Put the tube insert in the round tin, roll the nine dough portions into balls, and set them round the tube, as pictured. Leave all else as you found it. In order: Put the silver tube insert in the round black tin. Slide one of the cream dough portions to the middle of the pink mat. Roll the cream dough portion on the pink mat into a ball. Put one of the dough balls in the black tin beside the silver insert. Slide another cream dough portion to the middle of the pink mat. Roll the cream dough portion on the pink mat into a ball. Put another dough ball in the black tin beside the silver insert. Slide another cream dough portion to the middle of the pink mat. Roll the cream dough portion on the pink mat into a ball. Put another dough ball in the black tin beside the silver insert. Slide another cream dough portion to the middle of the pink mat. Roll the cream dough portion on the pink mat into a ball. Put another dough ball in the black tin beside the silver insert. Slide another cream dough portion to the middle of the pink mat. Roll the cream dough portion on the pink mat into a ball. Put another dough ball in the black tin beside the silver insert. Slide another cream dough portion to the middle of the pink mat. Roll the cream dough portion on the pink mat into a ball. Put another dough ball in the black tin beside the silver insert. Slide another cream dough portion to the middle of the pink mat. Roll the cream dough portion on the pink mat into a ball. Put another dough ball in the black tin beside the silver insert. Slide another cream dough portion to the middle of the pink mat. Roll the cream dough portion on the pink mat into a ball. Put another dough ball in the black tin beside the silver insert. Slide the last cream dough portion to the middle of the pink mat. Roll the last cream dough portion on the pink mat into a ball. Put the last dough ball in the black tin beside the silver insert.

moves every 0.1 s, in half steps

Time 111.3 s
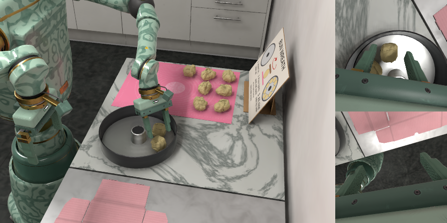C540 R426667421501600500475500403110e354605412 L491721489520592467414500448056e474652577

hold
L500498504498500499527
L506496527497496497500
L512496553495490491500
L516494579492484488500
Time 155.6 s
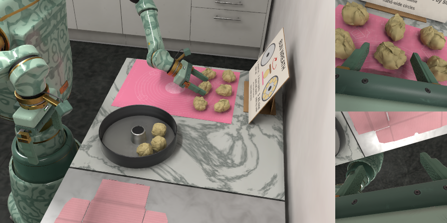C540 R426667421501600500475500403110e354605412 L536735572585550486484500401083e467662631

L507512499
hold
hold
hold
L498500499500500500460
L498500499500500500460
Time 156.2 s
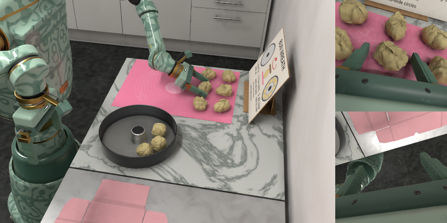C540 R426666421501600500475500403110e354605412 L537737571585550486484500401083e467663630

L500498500500500500460
L499498502500500500490
L499500502500500500493
hold
L500500500500500500490
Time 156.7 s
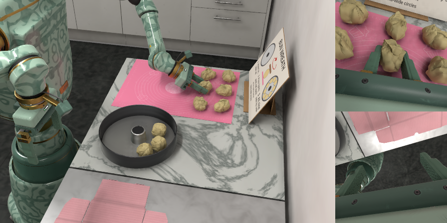C540 R426667421501600500475500403110e354605412 L537737571585550486484500401037e467663630

hold
L498500499500500500507
hold
hold
L483478504
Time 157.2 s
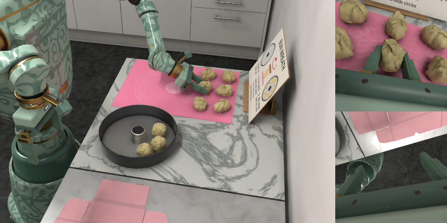C540 R426667421501600500475500403110e354605412 L537737571585550486484500401038e467663630

L465458507
L439464515
L415482520
L402494521
L400502520e470512535
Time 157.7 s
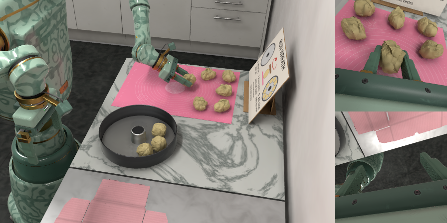C540 R426667421501600500475500403110e354605412 L518730575585550486484500401038e461662642

L412512519e474514526
L424520515e478520517
L445524511
L469524506
L488514503
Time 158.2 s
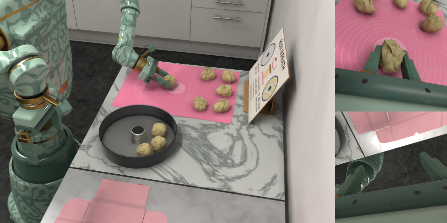C540 R426666421501600500475500403110e354605412 L501736579585550486484500401037e456666645

hold
hold
L500500500500500500532
hold
hold
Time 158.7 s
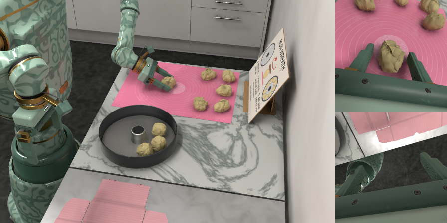C540 R426666421501600500475500403110e354605412 L501736579585550486484500401069e456667645

hold
L497496501501500498500
L493484501498500488500
L488470502496500479500
L486462503494500473500
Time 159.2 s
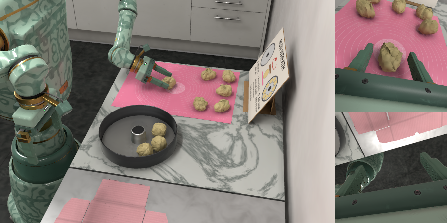C540 R426667421501600500475500403110e354605412 L499733579589543486484500401069e454668646

L486462503495500472500
L488462503497500471500
L488464502497500472500
L491476501496500483500
hold
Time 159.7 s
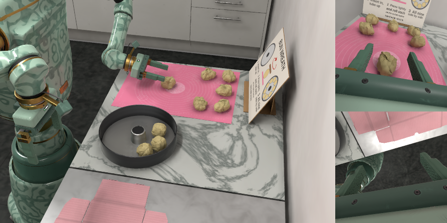C540 R426666421501600500475500403110e354605412 L496724580597521484484500401069e450672648

hold
hold
L500500500500500500461
hold
hold
hold
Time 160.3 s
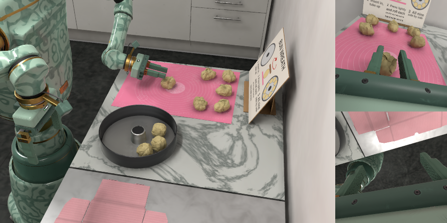C540 R426666421501600500475500403110e354605412 L496724580597521484484500401030e450672647

L505506498
L516518494
L518526494
L508530497e510512482
L504524506
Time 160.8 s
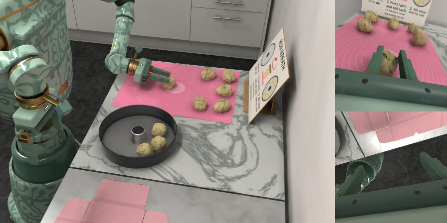C540 R426667421501600500475500403110e354605412 L499729579597521485484500401031e452674644

L506506518
L521498533502500501497
L547500542500500500496
L574504531
L594510510502500501503
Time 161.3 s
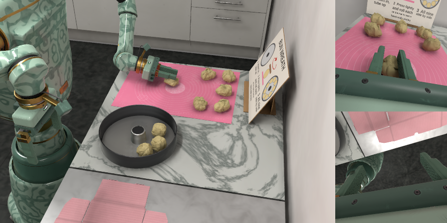C540 R426666421501600500475500403110e354605412 L509730586597520484484500401027e453669647

L593512475e539496454
L575514441e544510434
L535510419499500502500e533522434
L480498413e516530448
L435490429e499530471
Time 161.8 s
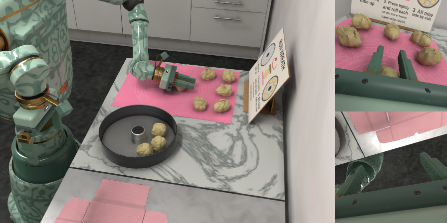C540 R426667421501600500475500403110e354605412 L523732571597521484484500401030e461672633

L404488461
L398490500
L405490540
L433492569
L476496592e472464564
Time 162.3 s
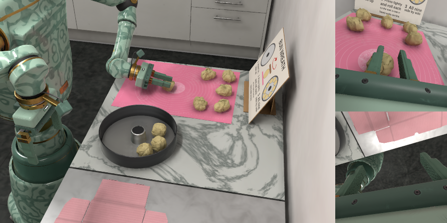C540 R426667421501600500475500403110e354605412 L500729574597521484484500401030e453676641

L523502588e487452551
L564506569e502458527
L590510534
L598510494
L582512455
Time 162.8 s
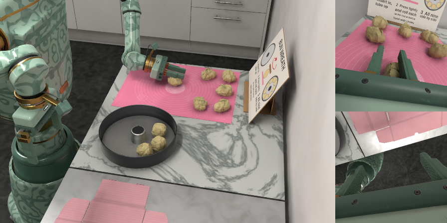C540 R426666421501600500475500403110e354605412 L517731587597520484484500401030e455668645

L557514422
L515508409e530528430
L469494410e516526446
L428486434e498528475
L400488468e479530504
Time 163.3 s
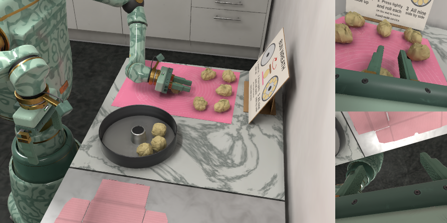C540 R426667421501600500475500403110e354605412 L518731566597521484484500401030e461674631

L398490509e468522530
L410492548e463508552
L442494575e464486563
L486498594e472464566
L529502584e486456548
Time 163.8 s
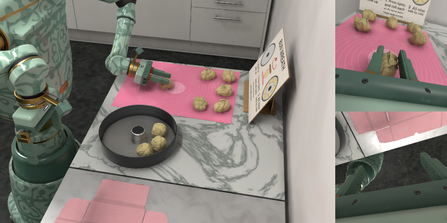C540 R426666421501600500475500403110e354605412 L500729579596521484484500401030e453673645

L564504558
L572506531
L555506508
L531492498
L512468498
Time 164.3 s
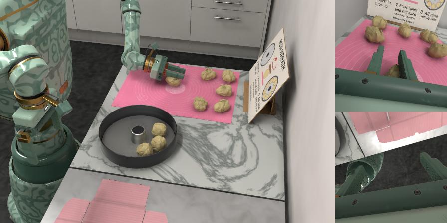C540 R426667421501600500475500403110e354605412 L515729587597521484484500401030e454667647

L486462487
L456478466
L438490452e503526482
L432494445e503536473
L448498458e499532478
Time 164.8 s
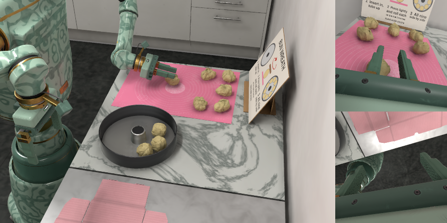C540 R426667421501600500475500403110e354605412 L503724578596521484484500401030e454670645

L476498481
hold
L500500500
hold
L506502516
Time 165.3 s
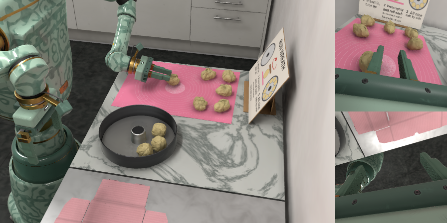C540 R426667421501600500475500403110e354605412 L500724576597521484484500401030e454672644

L520506545
L522516551
L511532526
L506528518
L511508531
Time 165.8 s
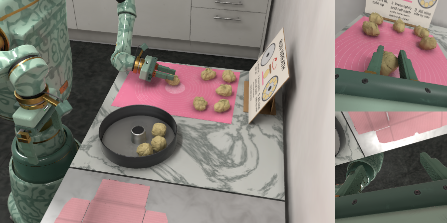C540 R426667421501600500475500403110e354605412 L504729585597520484484500401030e452670647

L535500545e501472518
L566504548e509468508
L588508529e520480489
L595510493e532496466
L581512454e541512446
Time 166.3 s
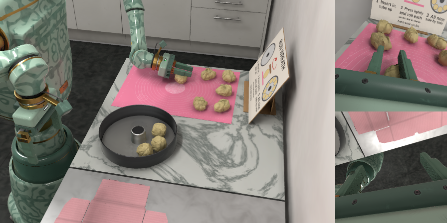C540 R426666421501600500475500403110e354605412 L525730590597520484484500401030e456665646

L555514421
L515510409
L468498412
L430488431
L406488464e486522503
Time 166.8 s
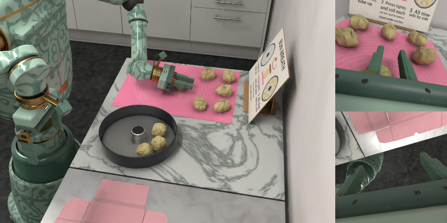C540 R426667421501600500475500403110e354605412 L520730570597521484484500401030e461672634

L401490503e476514527
L408492541e464504548
L435494570e463486560
L474498591
L519502588
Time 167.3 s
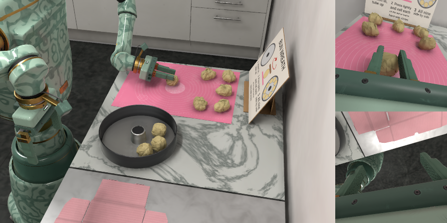C540 R426666421501600500475500403110e354605412 L504729583597521484484500401030e453670646

L560506569
L586508537
L595512501e533492468
L586512463e542508446
L565512430e542520431
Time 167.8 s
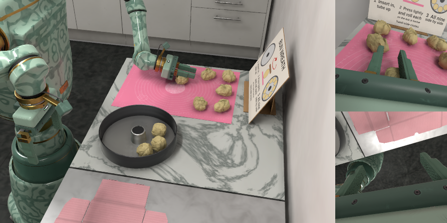C540 R426667421501600500475500403110e354605412 L527731587597520484484499401030e457666644

L527508411e533526434
L481498407e520528448
L438492426e503528473
L412488456e486526498
L402490495e473520521
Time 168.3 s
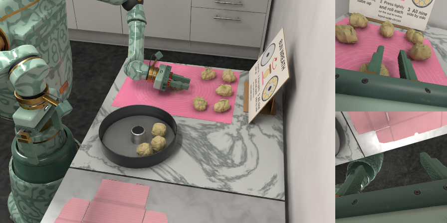C540 R426666421501600500475500403110e354605412 L516730570596521484484500401030e461672634

L406490532e466510544
L428494563e464492559
L463498586
L507502590
L550504576
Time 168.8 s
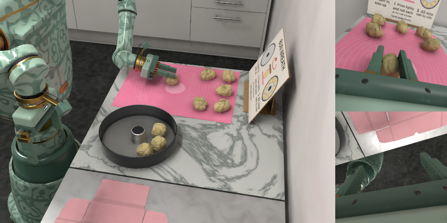C540 R426666421501600500475500403110e354605412 L505729587597521484484500401030e452668648

L580506547
L595510512e530486476
L592510474
L574510438
L535506417
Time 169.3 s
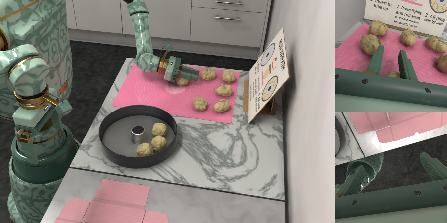C540 R426666421501600500475500403110e354605412 L529731584597520484484500401030e459666641

L489500408
L451494422e509526465
L425492453e494522489
L424494480e484518506
L441494501e486512513
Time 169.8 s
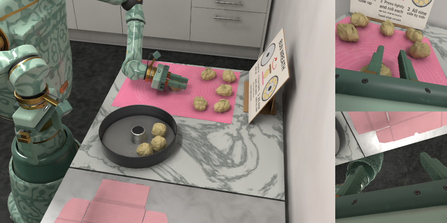C540 R426666421501600500475500403110e354605412 L515730570596521484484500401030e460672635

L466486507
L486468503
L473464497
L434478491
L429492493
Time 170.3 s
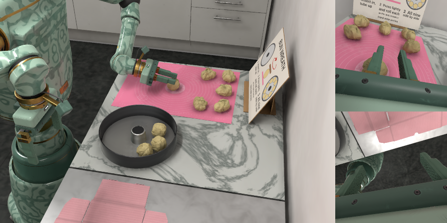C540 R426666421501600500475500403110e354605412 L503724570596521484484500401030e457673639

L464496498
L492498499
hold
hold
L529508508
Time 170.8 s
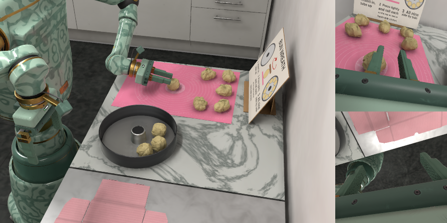C540 R426666421501600500475500403110e354605412 L502724570597521484484500401030e456675639

L561516515e518478494
L573518518e519476491
L565518517e515484491
L537526511e509500489
L510530502
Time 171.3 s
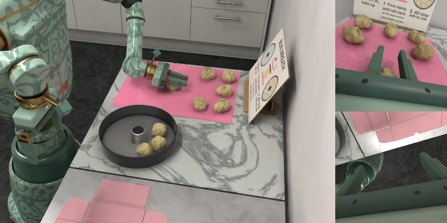C540 R426667421501600500475500403110e354605412 L517729573597520484484500401030e460671637

L491518481
L480498461
L451492453
L422492458
L406490486
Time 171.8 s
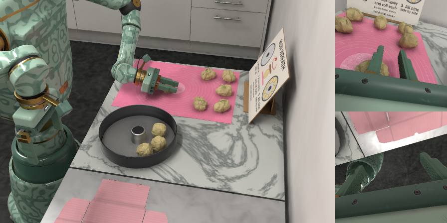C540 R426667421501600500475500403110e354605412 L504730564596521484484500401030e458678633

L405490523e469518528
L425496559e466496549
L453502584e467478562
L498502591e478458562
L541500583e491448551
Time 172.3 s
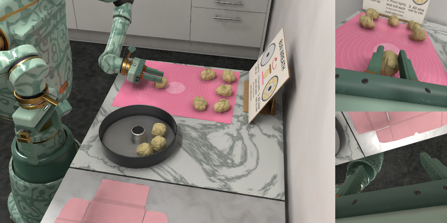C540 R426666421501600500475500403110e354605412 L494729582597521484484500401030e450675646

L576502556e507456525
L592508524e521472496
L593510485e534492467
L580510451e540508447
L548508423e536522437
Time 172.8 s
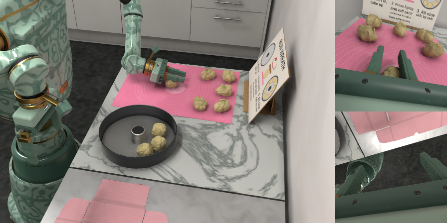C540 R426667421501600500475500403110e354605412 L516731580597520484484500401030e457669642

L511504407e526532433
L464498417e510536450
L429492437
L408490471
L402490506
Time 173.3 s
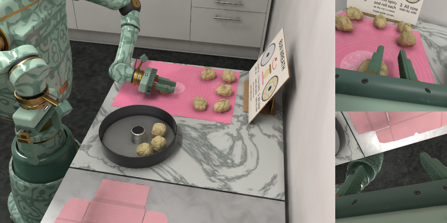C540 R426667421501600500475500403110e354605412 L502729564596521484484500401030e458678633

L414492544
L434494572e466486559
L477496588e478462562
L520500591e486448557
L560504569
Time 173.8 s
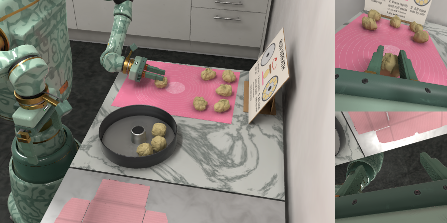C540 R426666421501600500475500403110e354605412 L495729584597521484484500401030e451673647

L584508538
L589510501
L578510475
L552506464
L527500468
